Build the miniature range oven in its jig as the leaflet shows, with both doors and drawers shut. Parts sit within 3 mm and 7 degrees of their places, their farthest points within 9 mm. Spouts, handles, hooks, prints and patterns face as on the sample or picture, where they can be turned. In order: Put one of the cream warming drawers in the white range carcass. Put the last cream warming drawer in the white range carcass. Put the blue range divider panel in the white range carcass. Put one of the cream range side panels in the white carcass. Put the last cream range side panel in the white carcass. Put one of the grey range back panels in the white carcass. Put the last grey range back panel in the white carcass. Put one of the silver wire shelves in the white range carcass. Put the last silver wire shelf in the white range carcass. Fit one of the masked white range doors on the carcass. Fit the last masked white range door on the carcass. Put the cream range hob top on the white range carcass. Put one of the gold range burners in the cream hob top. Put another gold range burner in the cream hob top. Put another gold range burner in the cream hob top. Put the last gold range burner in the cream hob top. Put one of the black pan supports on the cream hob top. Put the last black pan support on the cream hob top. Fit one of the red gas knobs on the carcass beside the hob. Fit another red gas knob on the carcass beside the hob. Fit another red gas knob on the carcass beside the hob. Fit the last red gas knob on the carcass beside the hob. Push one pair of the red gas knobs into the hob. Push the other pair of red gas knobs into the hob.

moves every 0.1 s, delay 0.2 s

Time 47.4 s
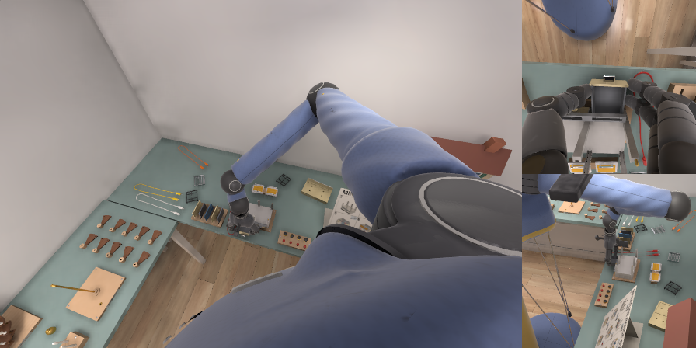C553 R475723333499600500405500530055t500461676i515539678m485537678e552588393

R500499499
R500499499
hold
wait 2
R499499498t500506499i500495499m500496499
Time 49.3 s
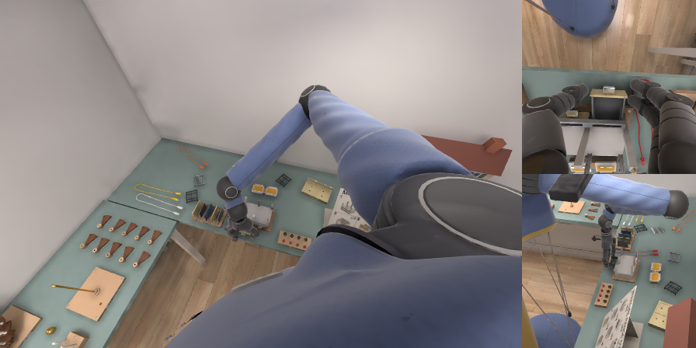C553 R473725326501600505404500529070t500453677i515545678m485545678e540593392

R498500492e486501498
R500499497
hold
hold
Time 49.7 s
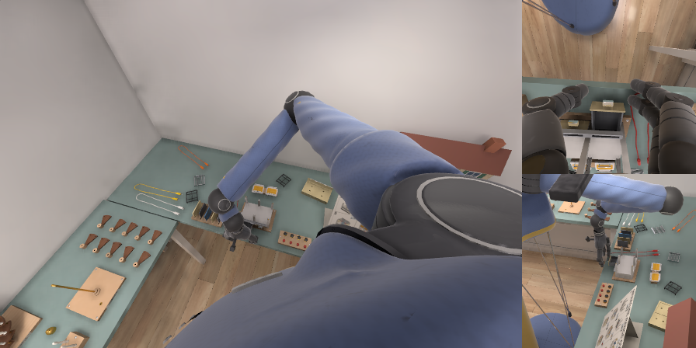C553 R472726322503600509404500528070t500453677i515545678m485545678e532595391

hold
hold
R499500498
hold
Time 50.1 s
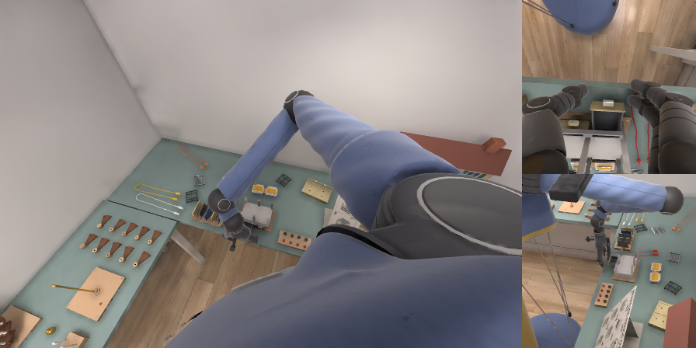C553 R472726322503600509404500528070t500453677i515545678m485545678e531595391

hold
hold
R505499496502500499500
R512498492504500499500
R521498487507500498500
